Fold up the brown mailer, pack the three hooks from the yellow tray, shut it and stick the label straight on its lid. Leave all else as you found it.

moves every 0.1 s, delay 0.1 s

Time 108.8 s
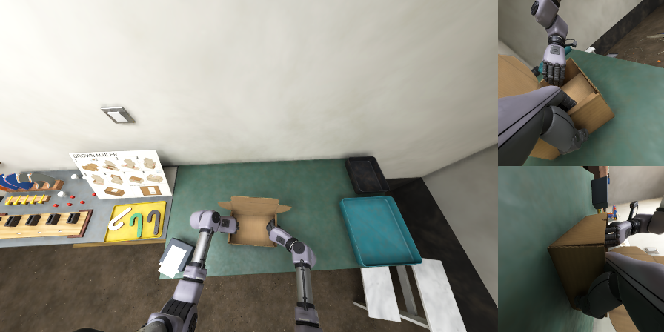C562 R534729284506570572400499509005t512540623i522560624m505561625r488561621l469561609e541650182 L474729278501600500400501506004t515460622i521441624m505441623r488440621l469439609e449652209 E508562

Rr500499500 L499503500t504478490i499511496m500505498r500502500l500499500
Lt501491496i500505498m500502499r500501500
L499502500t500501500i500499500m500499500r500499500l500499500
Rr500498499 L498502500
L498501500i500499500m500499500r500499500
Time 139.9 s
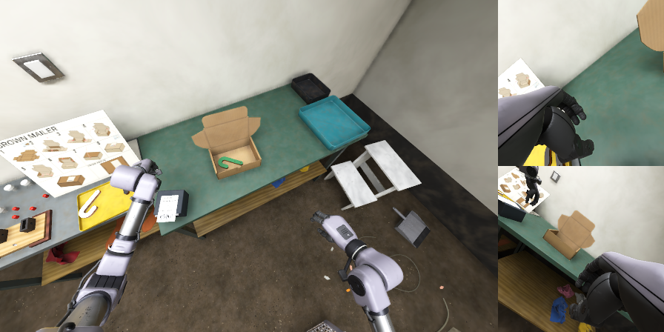C562 R565665276484594531457465584030t515525624i522569625m505569625r489540566l473538560e587635161 L387668328500600500548500412035t515478624i523428625m505428625r489460566l473463559e391636226 E508562

L432499483500482500500
L432499483500483500500
L432499483500483500500
L431499482500482500500
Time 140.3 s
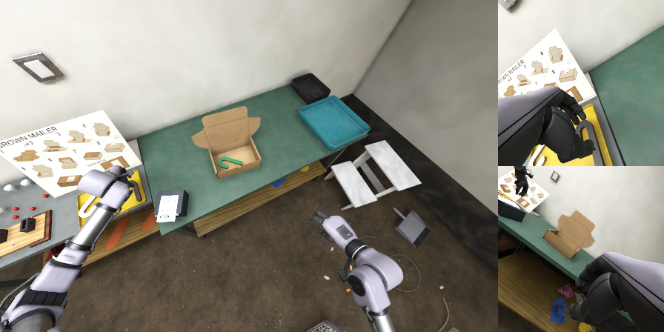C562 R565665276484594531457465584030t515525624i522569625m505569625r489540566l473538560e587635161 L363668322500600500566500425035t515478624i523428625m505428625r489460566l473463559e374622221 E508562

L431499482500482500500
L432499483500483501500
L433499483500483501500
L432499482500483501500
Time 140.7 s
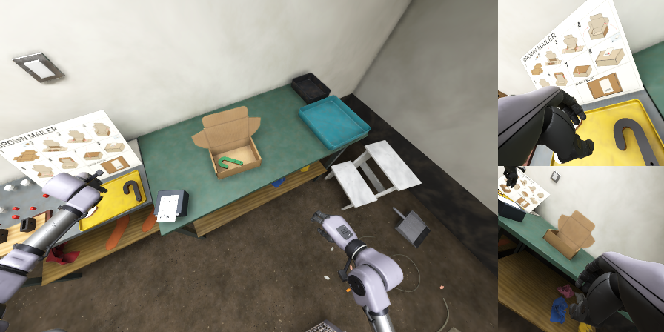C562 R565665276484594531457465584030t515525624i522569625m505569625r489540566l473538560e587635161 L331668314500600500584500446035t515478624i523428625m505428625r489460566l473463559e360598220 E508562

L432499482500483500500
L436499484500484500500
L459500490500489501500
L485501496
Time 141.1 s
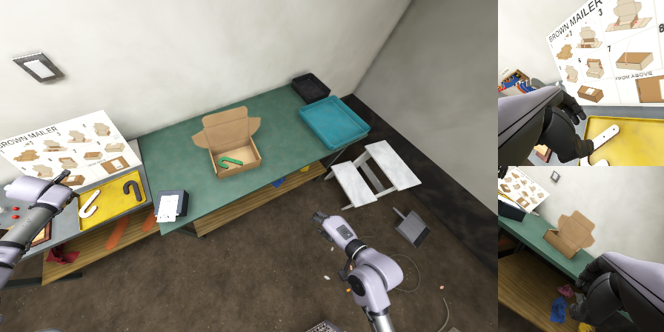C562 R564665276484594531457465584030t515525624i522569625m505569625r489540566l473538560e587635161 L306667308501600500594499465035t515478624i523428625m505428625r489460566l473463559e361600224 E508562

hold
hold
L501501500500500500500
hold
hold
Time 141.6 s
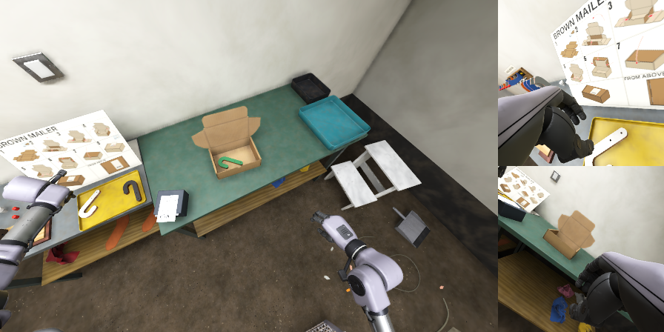C562 R565665276484594531457466584030t515525624i522569625m505569625r489540566l473538560e587635161 L306667307500600500594500465035t515478624i523428625m505428625r489460566l473463559e361600224 E508562

hold
hold
L499522500
L500544500
L504554500
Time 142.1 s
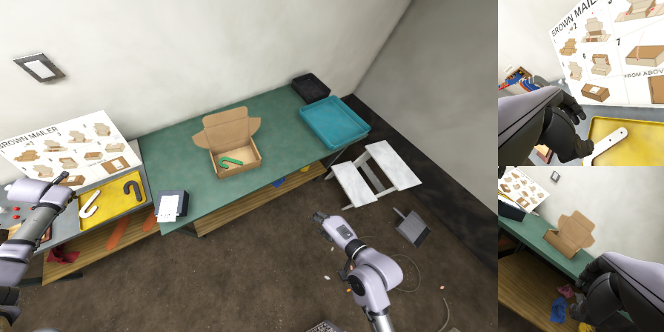C562 R564665276484594531457465584030t515525624i522569625m505569625r489540566l473538560e587635161 L305673307500600500594500465035t515478624i523428625m505428625r489460566l473463559e363604224 E508562

L503547501
R499500500 L500538501
L500531501
L501520500
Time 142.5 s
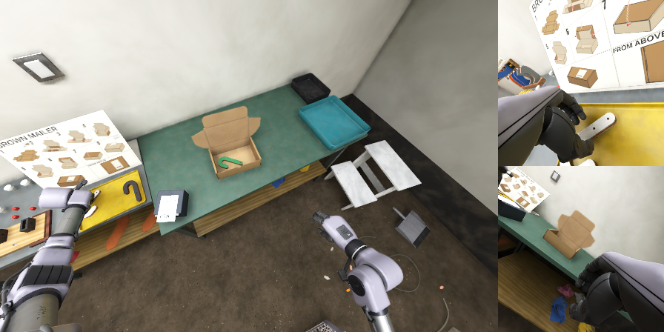C562 R564665276484594531457466584030t515525624i522569625m505569625r489540566l473538560e587635161 L306691307500600500594500465035t515478624i523428625m505428625r489460566l473463559e375619233 E508562

hold
hold
Lt500499500
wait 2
Lt500496500i500503500m500503500
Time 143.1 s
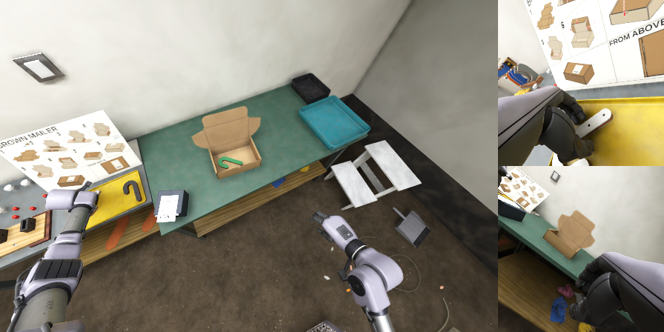C562 R564665276484594531457465584030t515525624i522569625m505569625r489540566l473538560e587635161 L306694308500600500594500465036t515479624i523429625m505428625r489460566l473463559e378622236 E508562

Lt500495500i500505500m500504500
Lm500504500
Lt500494500i500505500m500504500
Lt500494500i500505500m500504500
Lt500494500i500505500m500504500
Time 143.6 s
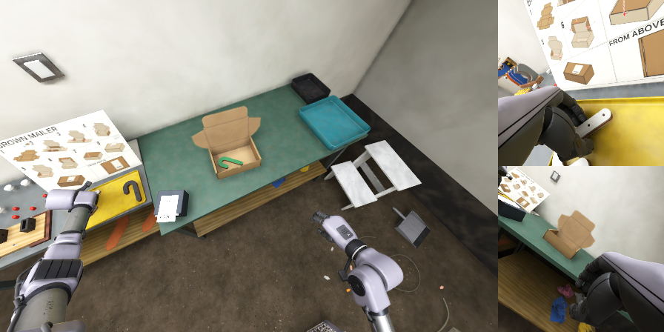C562 R565665276484594531457465584030t515525624i522569625m505569625r489540566l473538560e587635161 L306694308500600500594500465029t515477625i522434625m505433625r489460566l473463559e378621236 E508562

L500502499t500493499i500505500m500504500
Lt500493499i500505500m500504500
Lt500493499i500505500m500504500
Lt501499500i500501500m500504500
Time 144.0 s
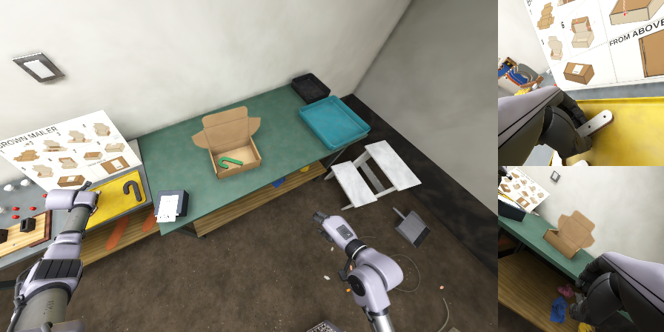C562 R564665276484594531457465584030t515525624i522569625m505569625r489540566l473538560e587635161 L306694308500600500594500465018t514472625i522440626m505439625r489460566l473463559e378621236 E508562

Lt501495499i500503499m500501499
Lt502486497i499507498m500504498r500499498l500499499
Lt502478493i499511496m500508496r500500497l500500497
Lt503475492i499512496m500510496
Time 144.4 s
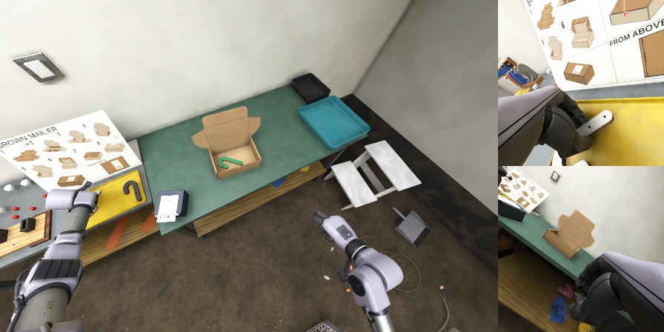C562 R564665276484594531457465584030t515525624i522569625m505569625r489540566l473538560e587635161 L306694308500600500594500465017t514472625i522440626m505439625r489460565l473462558e378621236 E508562

Li499513495r500500497l500500498
Lt503476492m500510496r500500497l500500498
Ll500500498
Lr500500497l500500498
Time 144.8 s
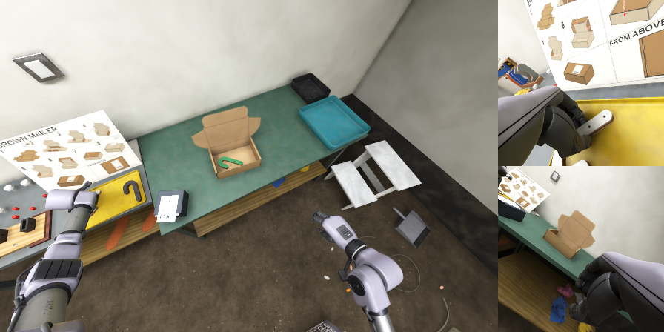C562 R564665276484594531457465584030t515525624i522569625m505569625r489540566l473538560e587635161 L306694308500600500594500465015t514471624i522441625m505440625r489460561l473462555e378622236 E508562

hold
Lr500499497l500499498
hold
L500490499
L500469499r500499498l500499499
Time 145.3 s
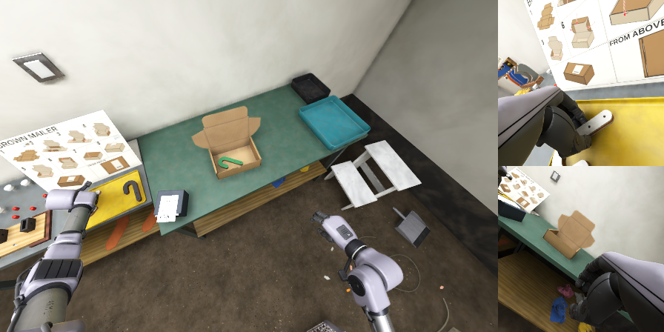C562 R564665276484594531457465584030t515525624i522569625m505569625r489540566l473538560e587635161 L306694308500600500594500465015t514471624i522441625m505440625r488459558l473462553e378622236 E508562

L501452501500501500500
L506447502500502500500
L523457506500506500500r500499499l500499499
L545477510500512500500
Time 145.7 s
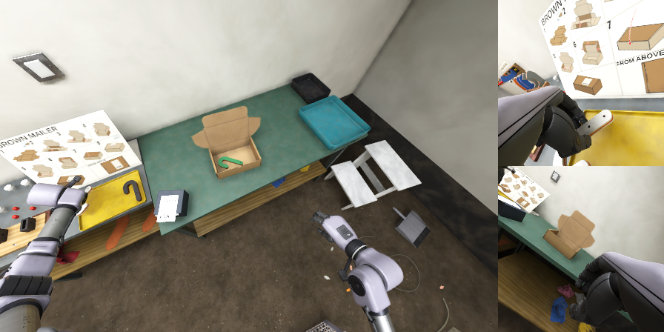C562 R564665276484594531457465584030t515525624i522569625m505569625r489540566l473538560e587635161 L307678308499600501593501464015t514471624i522441625m505440625r488458556l472461552e368612226 E508562

L562493514500516499500
L567499515500517499500
L568500516501517500500
L567500516501517500500
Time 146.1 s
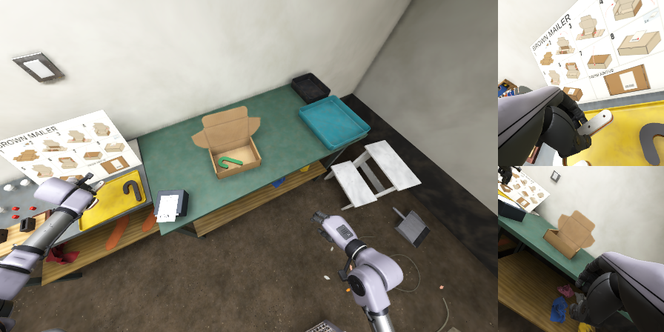C562 R565665276484594531457466584030t515525624i522569625m505569625r489540566l473538560e587635161 L328672313499600501585502447015t514471624i522441625m505440625r488457555l472460551e362604219 E508562

L568500516501517499500
L566500516500517500500
L565500516500517500500
L566500517501517500500
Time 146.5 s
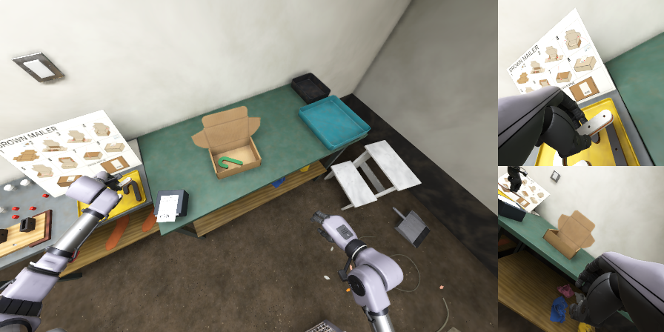C562 R564665276485594531457466584030t515525624i522569625m505569625r489540566l473538560e587635161 L355672319498600502570503429015t514471624i522441625m505440625r488457555l472460551e370616218 E508562

L565500517501517500500
L565500518500517500500
L564500519500516500500
L563499520500516500500
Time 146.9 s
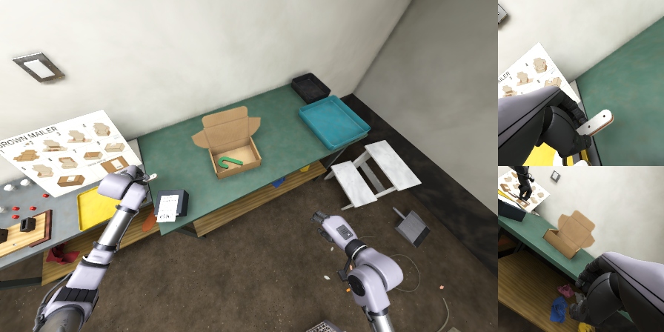C562 R565665276485594531457466584030t515525624i522569625m505569625r489540566l473538560e587635161 L382672326498600503551504414015t514471624i522441625m505440625r488457555l472460551e389635222 E508562

L563500521500516500500
L563500522500517500500
L563500523500517500500
L561499524500516500500
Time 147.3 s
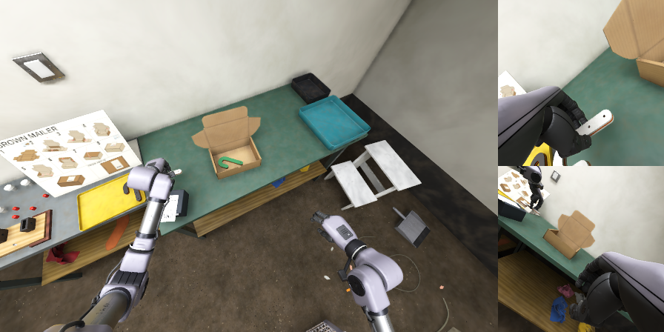C562 R565665276485594531457466584030t515525624i522569625m505569625r489540566l473538560e587635161 L409672335499600504530504405015t514471624i522441625m505440625r488457555l472460551e414646231 E508562

L562499525499516499500
L562499526499517499500
L560499526499517500500
L560499527499516500500
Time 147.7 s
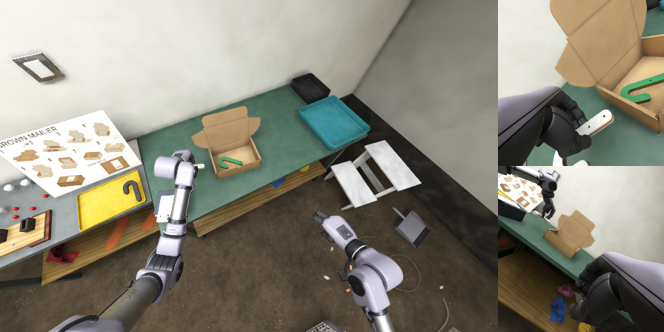C562 R565665276485594531457466584030t515525624i522569625m505569625r489540566l473538560e587635161 L434672345500600503507503400015t514471624i522441625m505440625r488457555l472460551e437647242 E508562

L560499528499516500500
L561499528499516500500
L561499528499516500500
L560499528499516500500
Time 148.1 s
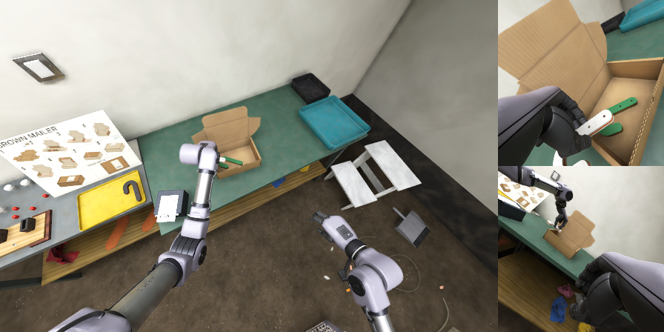C562 R565665276485594531457466584030t515525624i522569625m505569625r489540566l473538560e587635161 L459671356500600501483501401015t514471624i522441625m505440625r488457555l472460551e454640254 E508562

L546499521500512500500
L525499511
hold
L498501499500500499500
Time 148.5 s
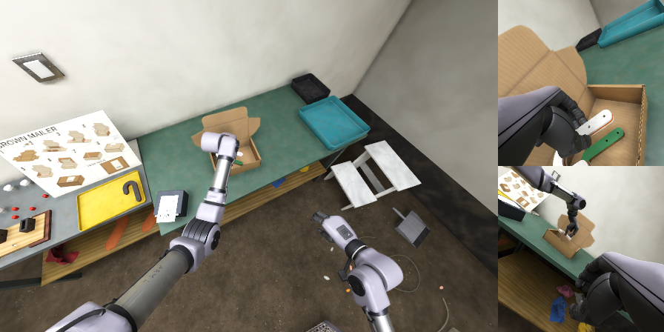C562 R565665276485594531457465584030t515525624i522569625m505569625r489540566l473538560e587635161 L478671365500600500467500406015t514471624i522441625m505440625r488457555l472460551e464632263 E508562

hold
hold
hold
hold
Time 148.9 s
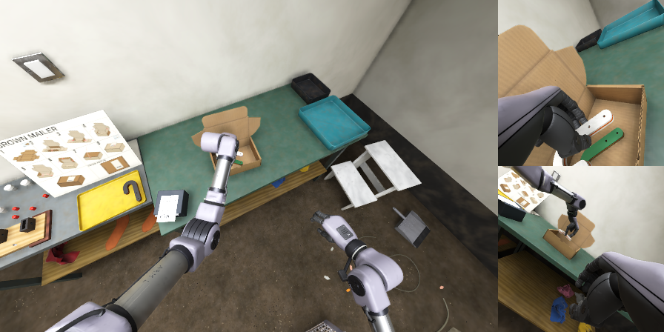C562 R565665276484594531457466584030t515525624i522569625m505569625r489540566l473538560e587635161 L478671365501600500467500406015t514471624i522441625m505440625r488457555l472460551e463632263 E508562

L500517500500500501500
L501533500
L501541499
L500538499
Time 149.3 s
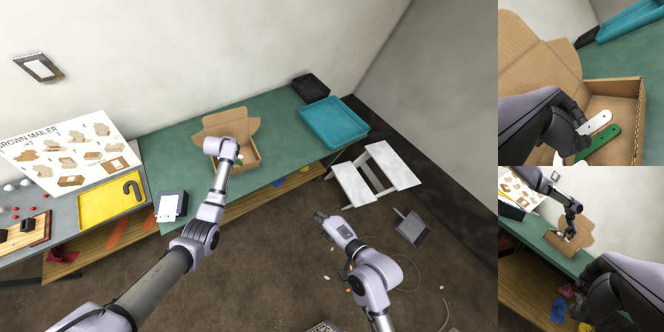C562 R565665276484594531457466584030t515525624i522569625m505569625r489540566l473538560e587635161 L478680365500600500467500406015t514471624i522441625m505440625r488457555l472460551e463632263 E508562

L500529500
L500520500
L500509500
L500503500
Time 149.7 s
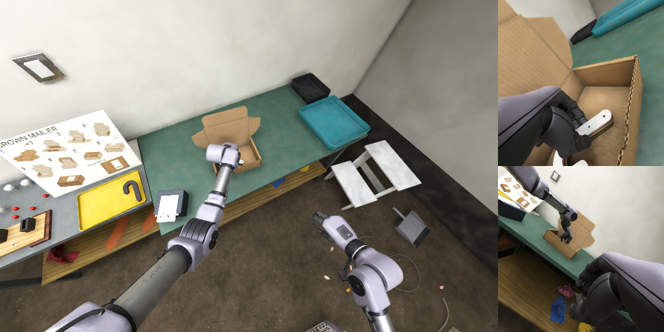C562 R565665276484594531457466584030t515525624i522569625m505569625r489540566l473538560e587635161 L478691365500600500467500406015t514471624i522441625m505440625r488457555l472460551e462633263 E508562

hold
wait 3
Lt502482495i499510497m500508497
Lt501494499i500503499m500503499
Lt500501500i500499500m500499500
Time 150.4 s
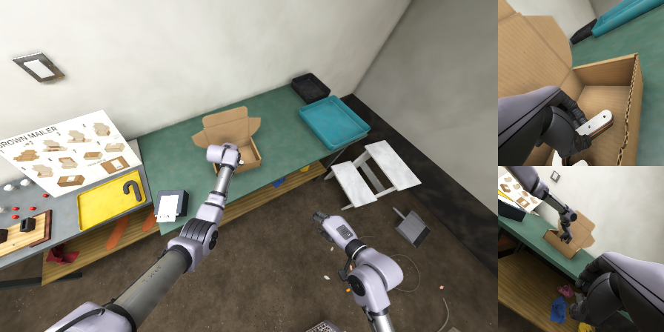C562 R565665276484594531457466584030t515525624i522569625m505569625r489540566l473538560e587635161 L478691365500600500467500406016t514471625i522440626m505440625r488457555l472460551e462633263 E508562

hold
Li500499500m500499500
Lt500500499i500499500m500499500
Lt500502500i500497500m500497500
Lt500506500i501492500m500493500r500501503l500501502
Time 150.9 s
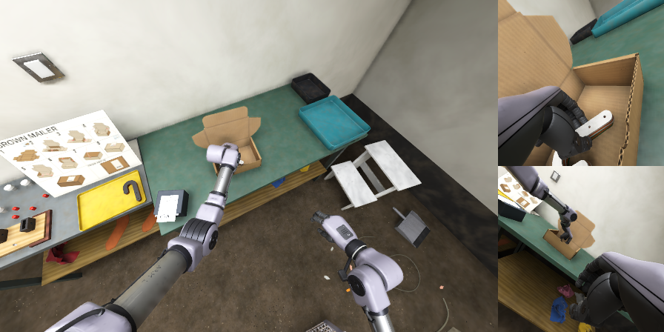C562 R565665276484594531457466584030t515525624i522569625m505569625r489540566l473538560e587635161 L478691365500600500467500406020t514473624i522438626m505438625r488457555l472460551e462633263 E508562

Lt501508500i501490500m500491500r500501505l500502505
Lt501505500r500501505l501502506
Lt501501500r500501506l500501505
Lr500501505l500500504
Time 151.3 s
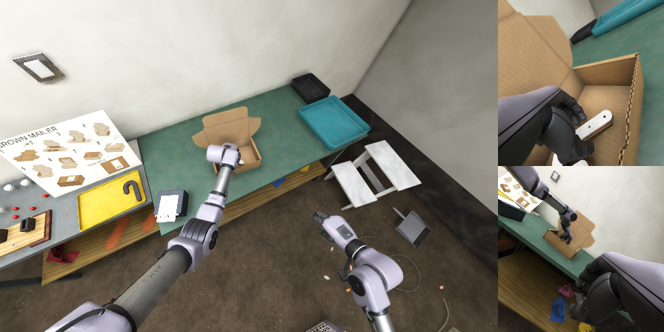C562 R565665276484594531457466584030t515525624i522569625m505569625r489540566l473538560e587635161 L478691365500600500467500406036t515480625i523429626m505429625r488459560l473462556e462633263 E508562

Lr500501505l500500502
Lt500499500
Ll500500501
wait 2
L500473500
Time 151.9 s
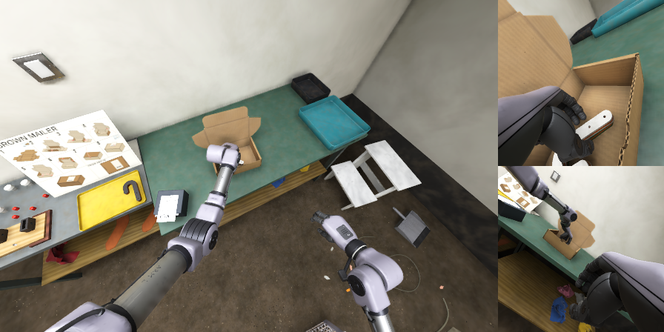C562 R565665276484594531457466584030t515525624i522569625m505569625r489540566l473538560e587635161 L478691365500600500467500406035t515478625i523428626m505429625r489460566l473462560e462633263 E508562

L497448499
L483446492500497500500
L466464482499494500500
L449482473499491500500
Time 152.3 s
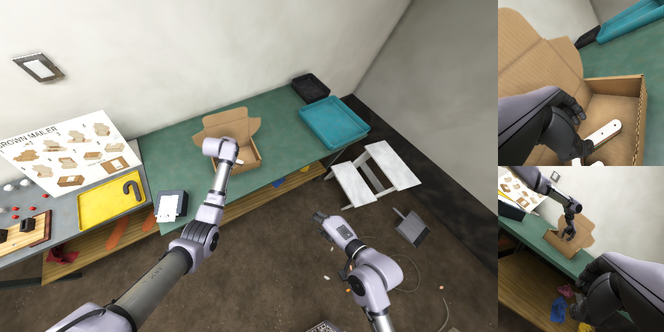C562 R565665276484594531457465584030t515525624i522569625m505569625r489540566l473538560e587635161 L476676364500600501468500405035t515478625i523428626m505428625r489460566l473462560e462634261 E508562

L441494470499489499500
L438499471499488499500
L436499473499488500500
L436499477499488500500
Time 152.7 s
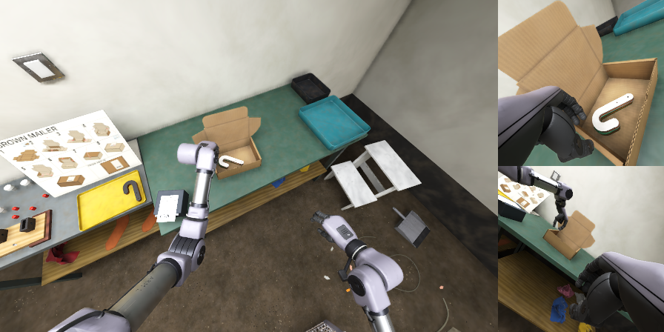C562 R565665276484594531457466584030t515525624i522569625m505569625r489540566l473538560e587635161 L453671352501600500483500402035t515478625i523428626m505428625r489460566l473462560e449643251 E508562

L433499479500487500500
L432499482500487500500
L432499484500487501500
L433498487499487501500
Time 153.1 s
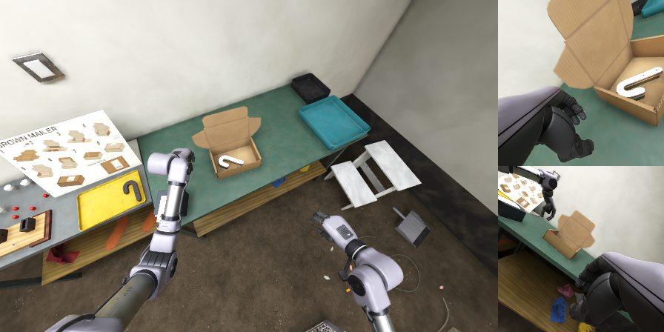C562 R565665276484594531457465584030t515525624i522569625m505569625r489540566l473538560e587635161 L426670343501600500500500400035t515478625i523428626m505428625r489460566l473462560e426646242 E508562

L432497488500487500500
L431497489500487500500
L432498490500487500500
L432498491500486501500
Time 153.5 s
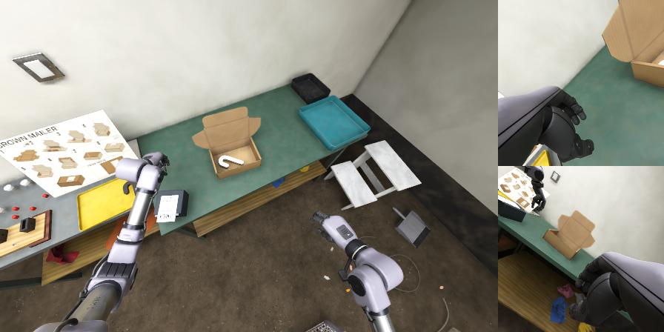C562 R564665276484594531457465584030t515525624i522569625m505569625r489540566l473538560e587635161 L398669338501600500519500402035t515478625i523428626m505428625r489460566l473462560e400639235 E508562

L431498491500486501500
L431497490500487501500
L431497490500487500500
L431497491501487500500
